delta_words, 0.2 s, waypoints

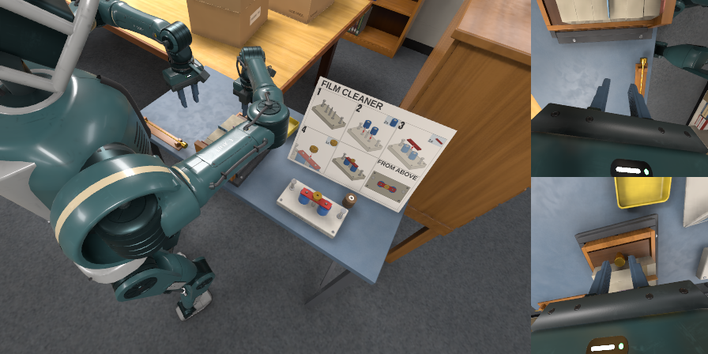R -7 650 683, 0 100 -3, 83 -2 -56, 32. L -204 597 677, 0 100 -1, -76 0 -65, 33. Base. Camera 771, 6 83 55, 100 -7 0

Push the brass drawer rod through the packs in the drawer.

R right 1 up 46 tipaway 0 L right 0 tipaway 0 B500500500
